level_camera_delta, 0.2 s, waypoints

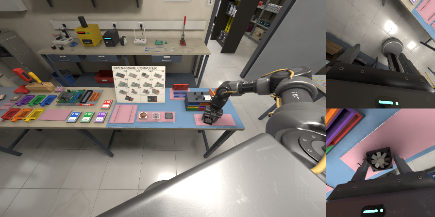R 342 680 461, 0 100 0, 93 0 -36, 73. L -549 266 156, 0 100 0, 92 0 39, 110. Base. Camera 704, 0 77 64, 100 0 0

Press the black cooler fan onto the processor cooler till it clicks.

R500500500500500500500 L500500500 B500500500
